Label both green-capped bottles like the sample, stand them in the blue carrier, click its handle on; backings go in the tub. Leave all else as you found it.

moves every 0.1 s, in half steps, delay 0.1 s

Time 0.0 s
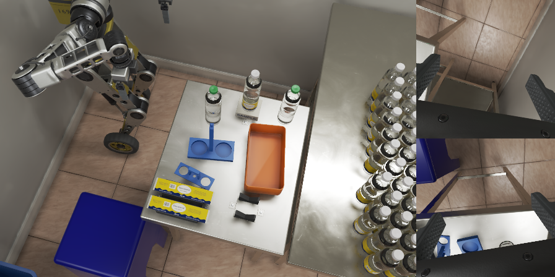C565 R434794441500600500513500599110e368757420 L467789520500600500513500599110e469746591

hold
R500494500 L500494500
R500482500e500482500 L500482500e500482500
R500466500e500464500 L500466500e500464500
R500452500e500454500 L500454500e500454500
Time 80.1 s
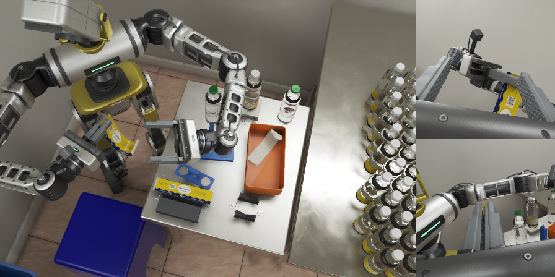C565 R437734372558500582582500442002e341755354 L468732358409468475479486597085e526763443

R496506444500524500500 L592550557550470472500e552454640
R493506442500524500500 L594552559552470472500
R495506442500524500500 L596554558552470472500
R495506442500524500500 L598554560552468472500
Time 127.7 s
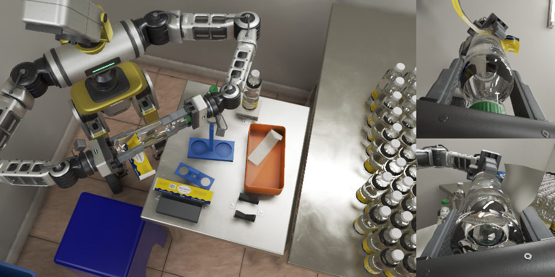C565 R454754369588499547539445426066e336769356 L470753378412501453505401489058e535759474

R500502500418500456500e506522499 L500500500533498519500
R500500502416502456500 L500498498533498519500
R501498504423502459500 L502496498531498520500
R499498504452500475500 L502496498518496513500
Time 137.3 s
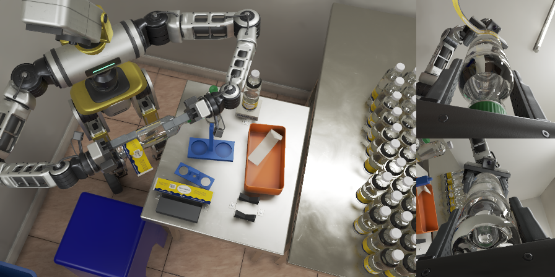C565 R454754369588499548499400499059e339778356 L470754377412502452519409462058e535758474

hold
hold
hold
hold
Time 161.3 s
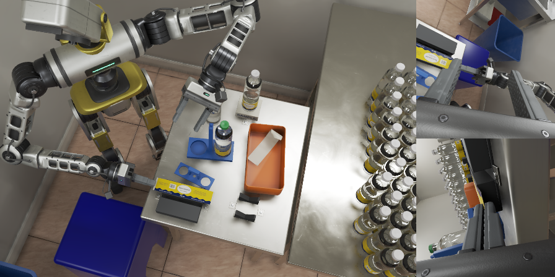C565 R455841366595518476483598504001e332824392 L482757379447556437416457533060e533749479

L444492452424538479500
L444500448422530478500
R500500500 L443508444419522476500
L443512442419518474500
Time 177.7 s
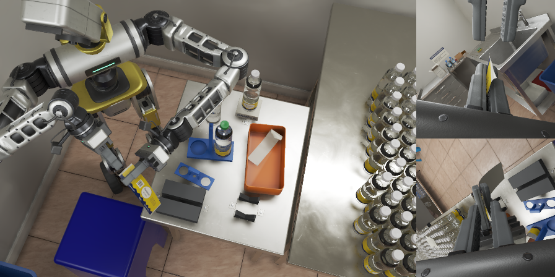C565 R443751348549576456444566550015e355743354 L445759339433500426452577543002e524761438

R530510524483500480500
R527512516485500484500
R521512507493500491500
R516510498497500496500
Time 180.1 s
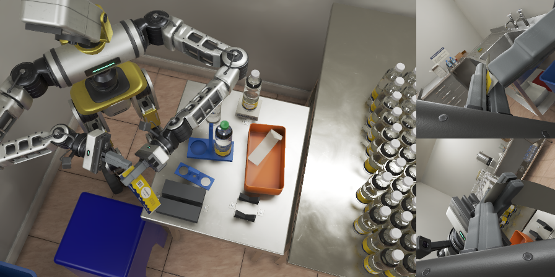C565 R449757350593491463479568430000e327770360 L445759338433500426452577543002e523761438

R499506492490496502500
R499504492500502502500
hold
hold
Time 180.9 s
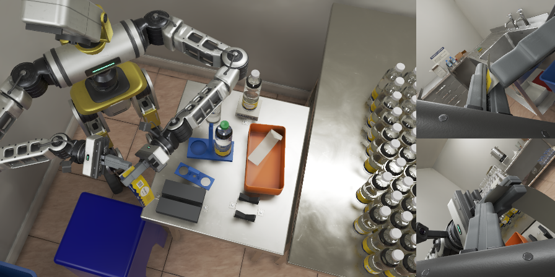C565 R449757350594489466481565426000e326771361 L445759338433500426452577543002e523761438

hold
hold
hold
hold
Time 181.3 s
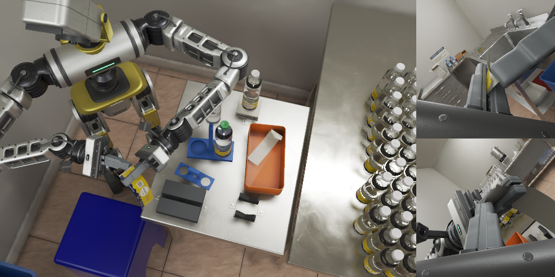C565 R449757350594489466481565426000e326771361 L445759338433500426452577543002e523761438

hold
hold
hold
hold
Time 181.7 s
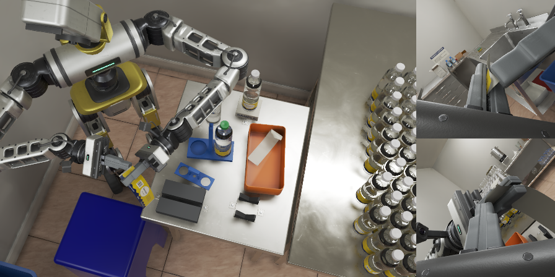C565 R449757350594489466481565426000e326771361 L445759338433500426452577543002e523761438

hold
hold
hold
hold
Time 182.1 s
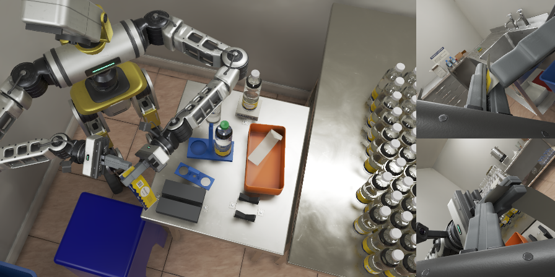C565 R449757350594489466481565426000e326771361 L445759338433500426452577543002e523761438

R495504495
R491506497
R484506498
R480506501
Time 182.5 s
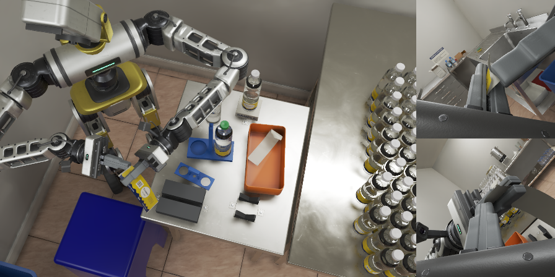C565 R448757350593489466481565426000e325771361 L444759339433500426453577543002e523761438

R482504503
R484504502
hold
hold
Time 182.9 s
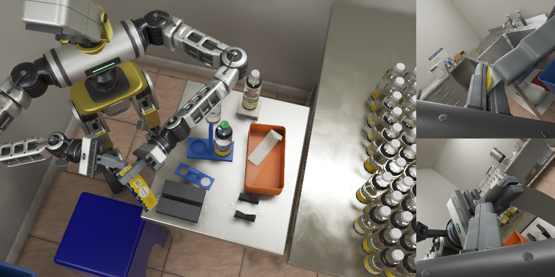C565 R446757350593489466481565426000e323771362 L443759339433501426453577543002e523760438

R490504500
hold
hold
hold
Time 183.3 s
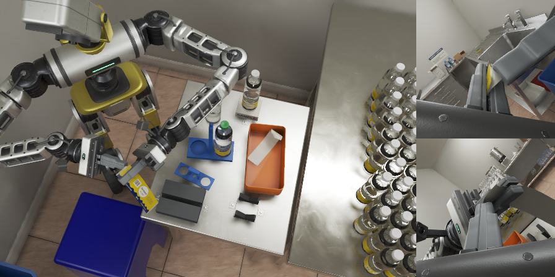C565 R446757350593489466481565426000e323771362 L443759339433501426453577543002e523760438

hold
hold
R496502499
R503502495
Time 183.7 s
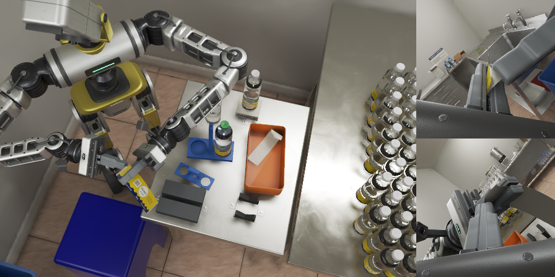C565 R446757350593489466481565426000e323771362 L443759339433500426453577543002e523760438

R505502495
R505504495500500502512
hold
hold
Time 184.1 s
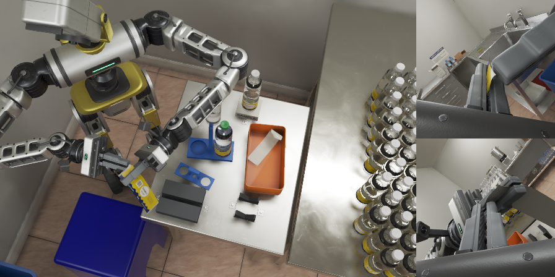C565 R448757350594489467481564426012e325771361 L445759338433500426452577543002e523761438

R499504494
R499502496
R496502499
R488504500
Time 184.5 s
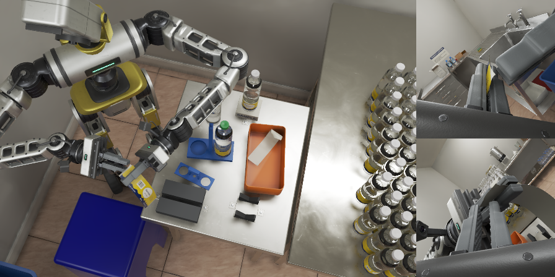C565 R448757350594489466481564426012e325771361 L445759338433500426452577543002e523761438

R483504505
R481502509
R487502506
hold
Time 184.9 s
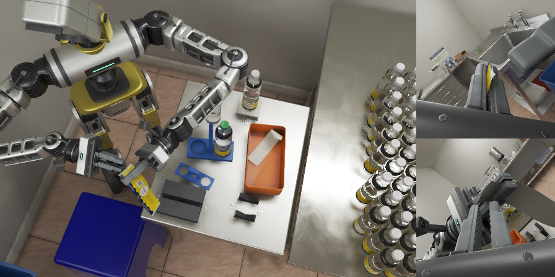C565 R444758351593490466480564426012e321771364 L445758339433500426453577543002e524761438

hold
hold
hold
hold
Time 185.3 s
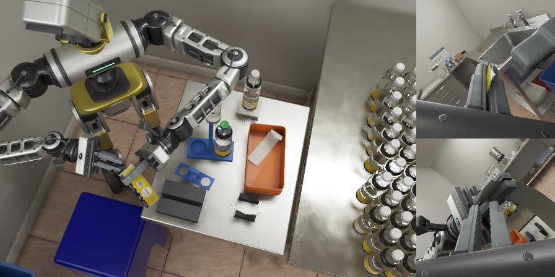C565 R444758351593490466480565426012e321771364 L445759339433500426452577543002e524761438

hold
hold
hold
hold
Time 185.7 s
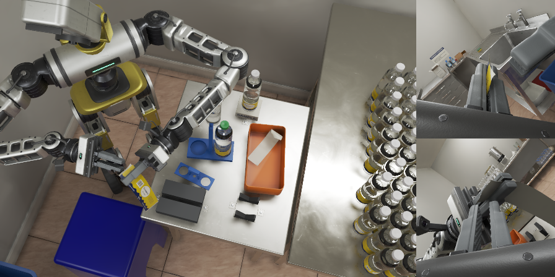C565 R444758351593490466480565426012e321771364 L445759339433500426452577543002e524761438

hold
hold
hold
hold
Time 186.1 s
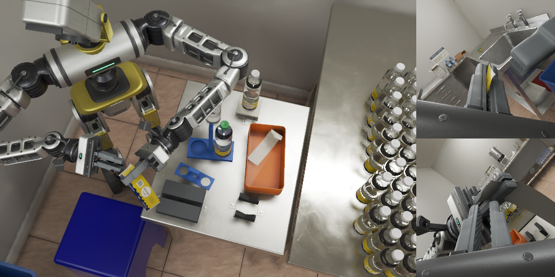C565 R444758351593490466480565426012e321771364 L445759339433500426452577543002e524761438

hold
hold
hold
hold
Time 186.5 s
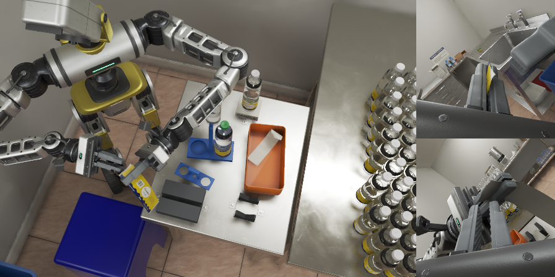C565 R444758351593490466480565426012e321771364 L445759339433500426452577543002e524761438

hold
hold
hold
hold
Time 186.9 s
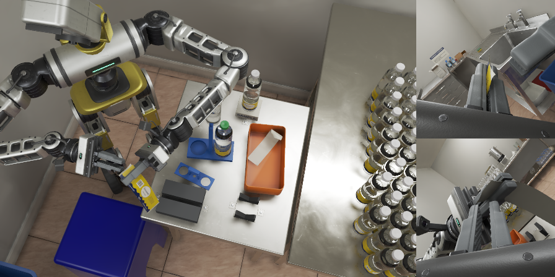C565 R444758351593490466480565426012e321771364 L445759339433500426452577543002e524761438

hold
hold
hold
hold
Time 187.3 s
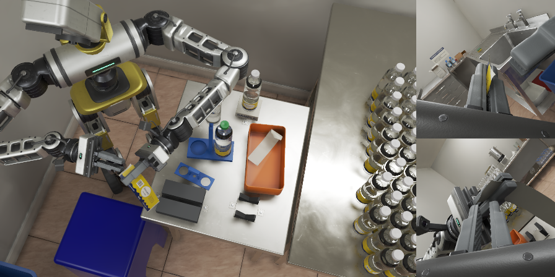C565 R444758351593490466480565426012e321771364 L445759339433500426452577543002e524761438

hold
hold
hold
hold
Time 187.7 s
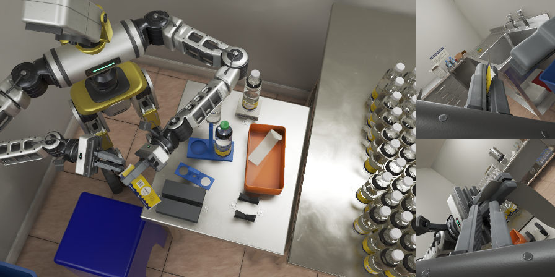C565 R444758351593490466480565426012e321771364 L445759339433500426452577543002e524761438

hold
hold
hold
hold
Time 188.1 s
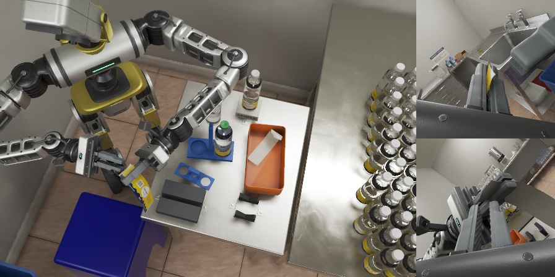C565 R444758351593490466480565426012e321771364 L445759339433500426452577543002e524761438

hold
hold
hold
hold
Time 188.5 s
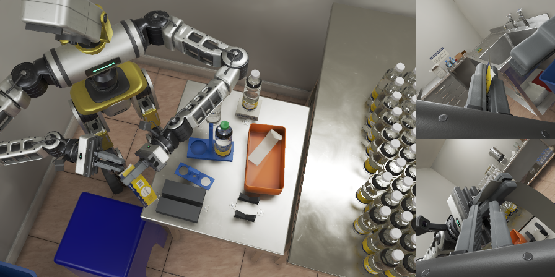C565 R444758351593490466480565426012e321771364 L445759339433500426452577543002e524761438

hold
hold
hold
hold
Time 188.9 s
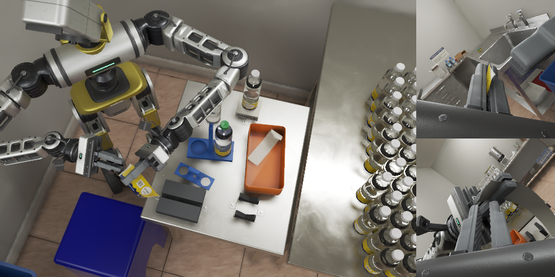C565 R444758351593490466480565426012e321771364 L445759339433500426452577543002e524761438

hold
hold
hold
hold
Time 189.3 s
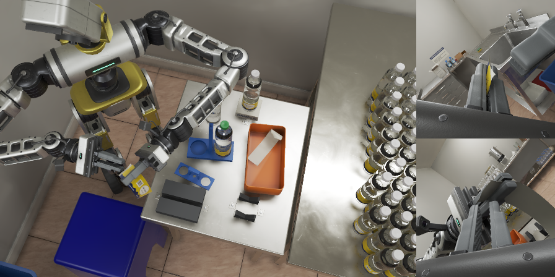C565 R444758351593490466480565426012e321771364 L445759339433500426452577543002e524761438

hold
R500496502514508502504e507482493
R501494504529516504500
R501492508546524507500
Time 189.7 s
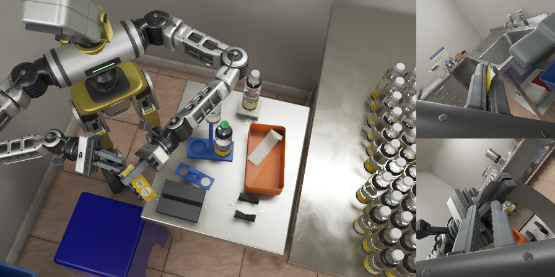C565 R444757351591495460475572435016e322768363 L445759339433500426453577543002e524761438

R502494510558530511500
R503494510565534512500
R505496509565534514500
R509494505565534514500
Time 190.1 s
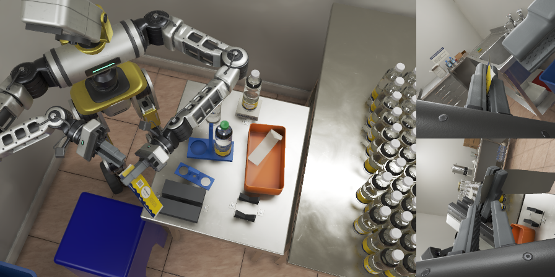C565 R444756353579525444458588480016e336757356 L445759339433500426452577543002e524761438

R514492500565534512500e579438486
R518492499563534513500
R518492499558530511500
R516498498542520508500
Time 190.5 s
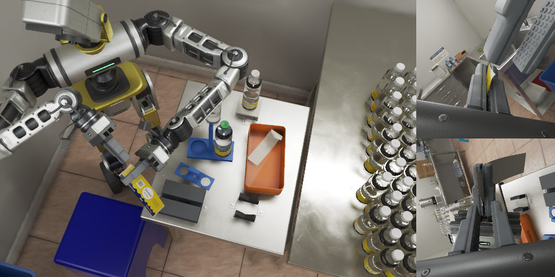C565 R448754353561557445451582531016e353746354 L445759339433500426452577543002e524761438

R515506492523512505500
R511508490510506502500
R509506493502502500484
R503504495
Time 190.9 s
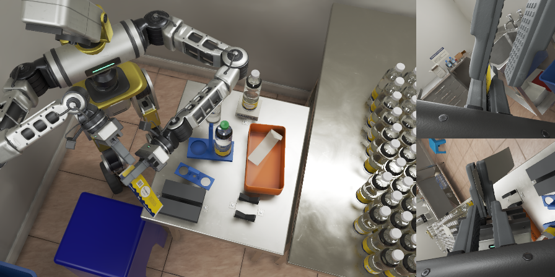C565 R450755352556565449452576543016e357745354 L445759339433500426452577543002e524761438

R502502498
hold
hold
hold
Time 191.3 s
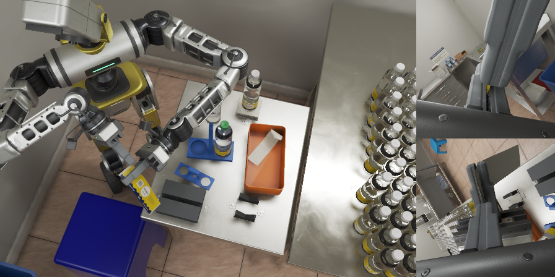C565 R451755351557564448452577543000e357745354 L445759339433500426452577543002e524761438

hold
hold
hold
hold
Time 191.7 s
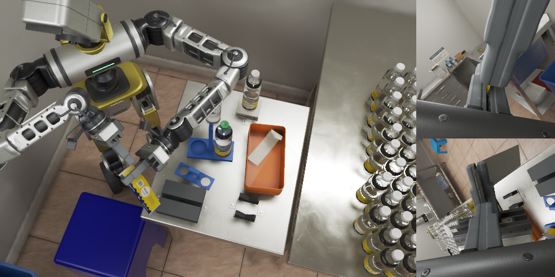C565 R451755351557564448452577543000e357745354 L445759339433500426452577543002e524761438

hold
hold
hold
hold
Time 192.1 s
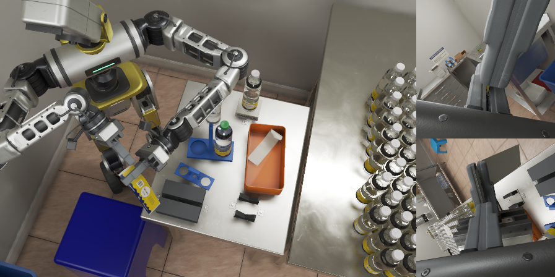C565 R451755351557564448452577543000e357745354 L445759339433500426452577543002e524761438

hold
hold
hold
hold
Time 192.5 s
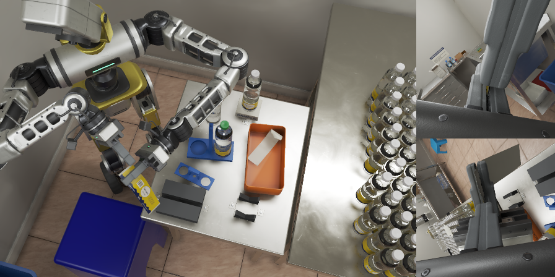C565 R451755351557564448452577543000e357745354 L445759339433500426452577543002e524761438

hold
hold
hold
hold
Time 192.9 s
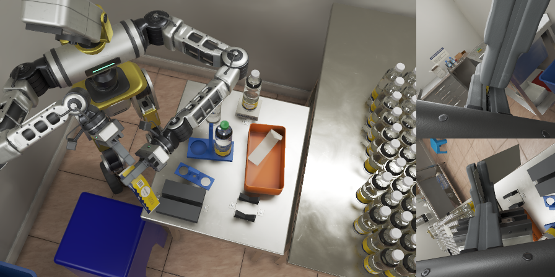C565 R451755351557564448452577543000e357745354 L445759339433500426452577543002e524761438

hold
hold
hold
hold
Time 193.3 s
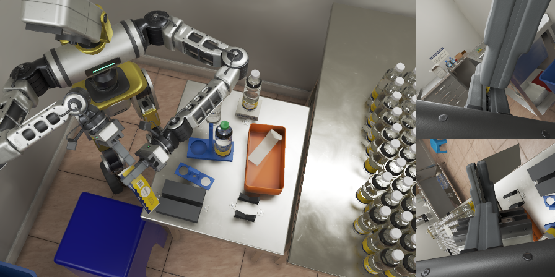C565 R451755351557564449452577543000e357745354 L445759339433500426453577543002e524761438

hold
hold
hold
hold
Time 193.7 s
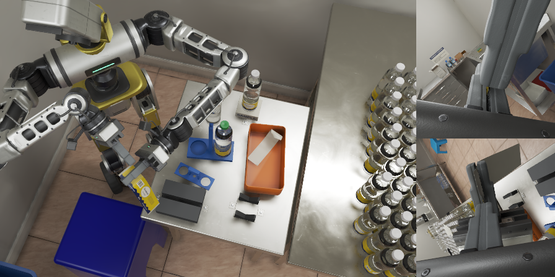C565 R451755351557564448452577543000e357745354 L445759339433500426452577543002e524761438

hold
hold
hold
hold
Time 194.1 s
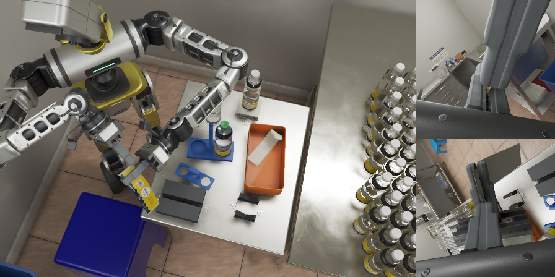C565 R451755351557564448452577543000e357745354 L445759339433500426452577543002e524761438

hold
hold
hold
hold
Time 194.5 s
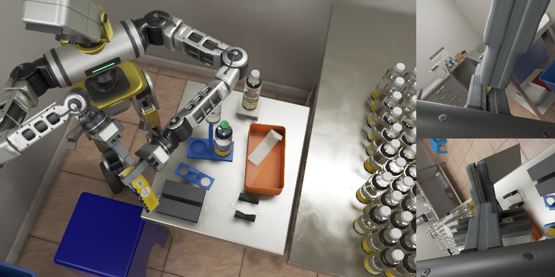C565 R451755351557564448452577543000e357745354 L445759339433500426452577543002e524761438

hold
hold
hold
hold
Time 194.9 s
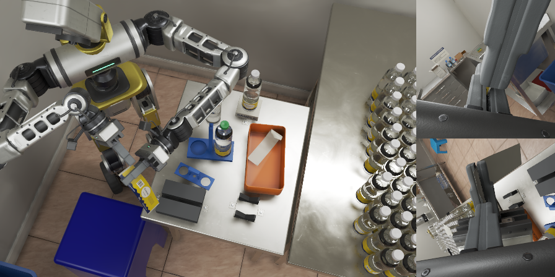C565 R451755351557564449452577543000e357745354 L445759339433500426453577543002e524761438

hold
hold
hold
hold
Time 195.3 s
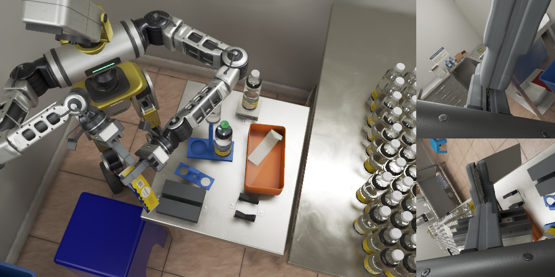C565 R451755351557564449452577543000e357745354 L445759339433500426453577543002e524761438

hold
hold
hold
hold
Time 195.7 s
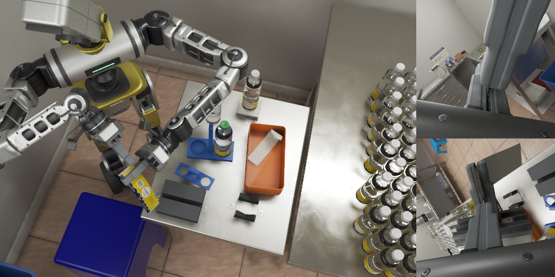C565 R451755351557564449452577543000e357745354 L445759339433500426452577543002e524761438

hold
R498500500500500500516
R496498503
R496494503
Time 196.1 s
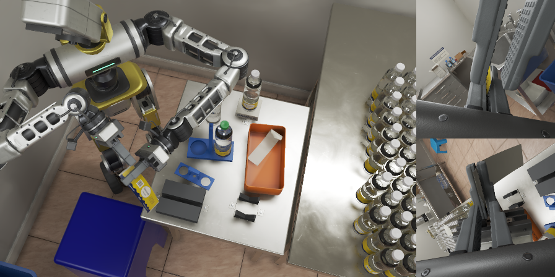C565 R451755351557564449452577543016e357745354 L445759339433500426452577543002e524761438

R496494501
R495498497
R497502494
R501504496
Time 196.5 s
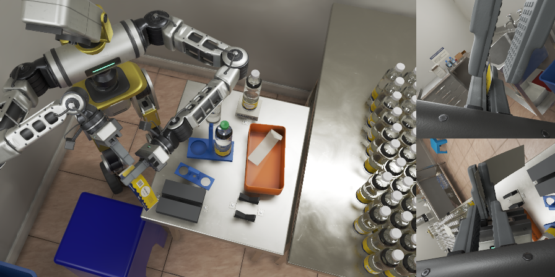C565 R450755351557564449452577543016e356745354 L445759339433500426452577543002e524761438

R504504497
hold
hold
hold
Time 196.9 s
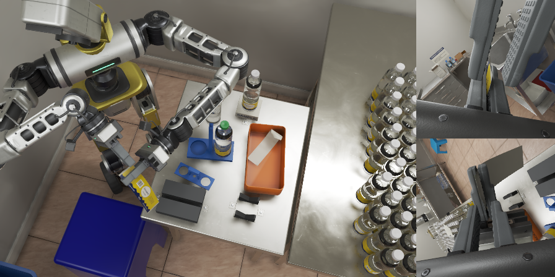C565 R450755351557564449452577543016e356745354 L445759339433500426452577543002e524761438

hold
hold
hold
hold
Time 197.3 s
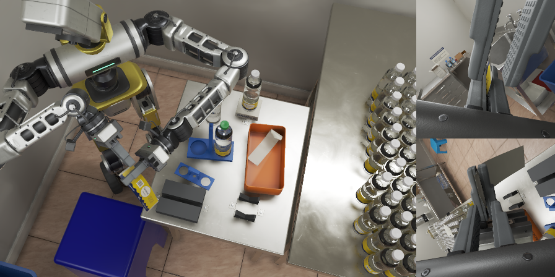C565 R450755351557564449452577543016e356745354 L445759339433500426452577543002e524761438

R500500500500500500484
hold
hold
hold
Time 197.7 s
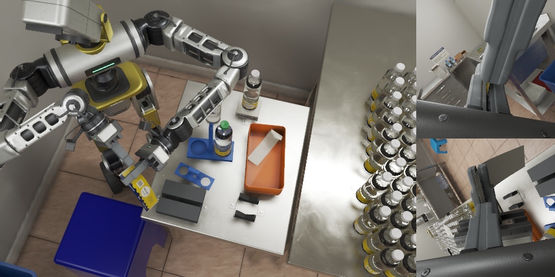C565 R450755351557564449452577543000e356745354 L445759339433500426452577543002e524761438

hold
hold
hold
hold
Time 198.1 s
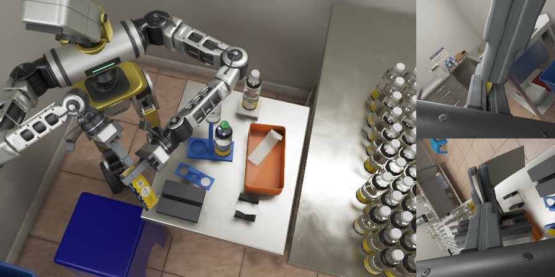C565 R450755351557564448452577543000e356745354 L445759339433500426452577543002e524761438

hold
hold
hold
hold
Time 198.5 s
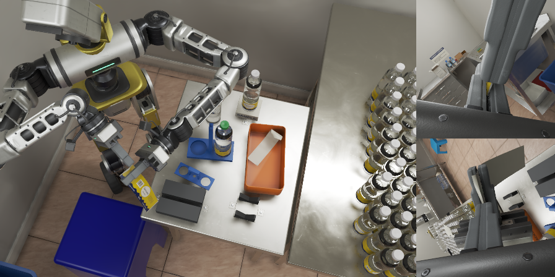C565 R450755351557564448452577543000e356745354 L445759339433500426452577543002e524761438

hold
hold
hold
hold
